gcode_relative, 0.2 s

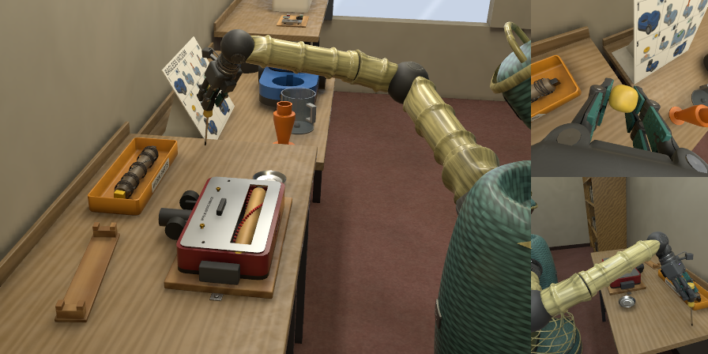R 773 -690 116, 41 -47 -78, -75 -66 -1, 32. Camera 432 1051 744, 9 -89 -44, -99 -11 2

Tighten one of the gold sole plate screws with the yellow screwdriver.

G91 G1 X0.7 Y-0.1 Z0.4 A7.7 B6.4 C0.3 S25.8
